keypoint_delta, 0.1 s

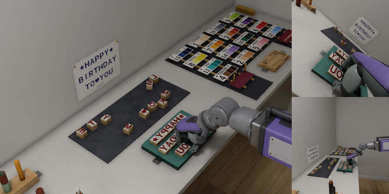R 110 912 851, 0 100 0, -76 0 65, 13, tips 15 24 121, 16 71 123, 7 33 70, -8 28 65, -16 31 56. Base. Camera 1743, -1 64 77, 100 2 0

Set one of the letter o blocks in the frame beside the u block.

R500490500503500497496500503t500499500i500499500m500500500r500500499l500499501 B500500500
